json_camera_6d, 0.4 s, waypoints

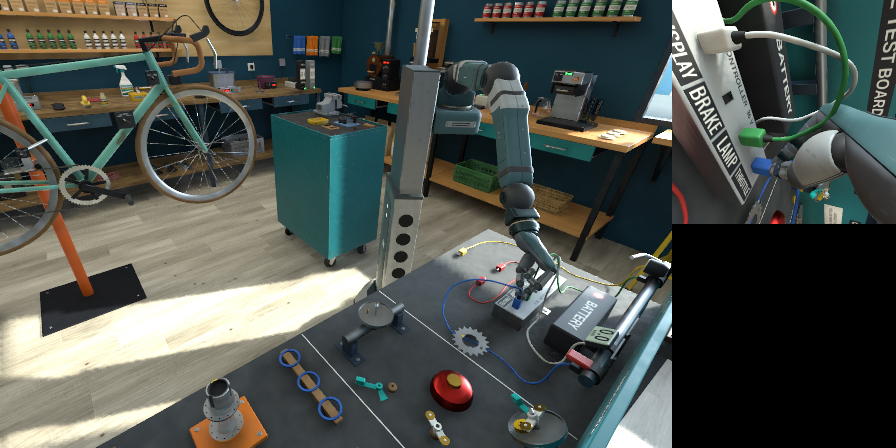R 434 161 792, -50 86 1, 64 38 -67, 0, tips 14 43 124, 16 53 126, 6 45 63. Base. Camera 597, 2 -87 -49
{"arm": {"position": [0.434, 0.161, 0.792], "rotation": [0.586, 0.334, 0.738, 0.635, 0.376, -0.675], "gripper": 0.000, "thumb": [0.014, 0.043, 0.124], "index": [0.016, 0.053, 0.126], "middle": [0.006, 0.045, 0.063]}, "base": [0.000, 0.000, 0.000]}

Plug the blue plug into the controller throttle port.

{"arm": {"position": [0.439, 0.148, 0.789], "rotation": [0.586, 0.321, 0.744, 0.642, 0.377, -0.668], "gripper": 0.019, "thumb": [0.016, 0.020, 0.125], "index": [0.016, 0.072, 0.125], "middle": [0.006, 0.042, 0.072]}, "base": [0.000, 0.000, -0.002]}
